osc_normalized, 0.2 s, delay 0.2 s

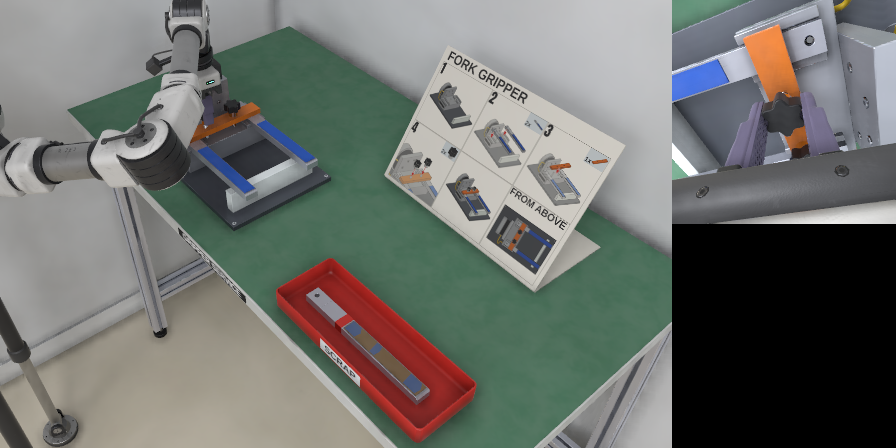R 663 115 108, 0 0 -100, -20 98 0, 31. Base. Camera 438 -1140 949, 28 68 -68, 92 -38 0

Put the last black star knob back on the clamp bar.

[-0.001, 0.001, -0.014, 0.000, 0.000, 0.000, 0.97, 0.000, 0.000, 0.000]
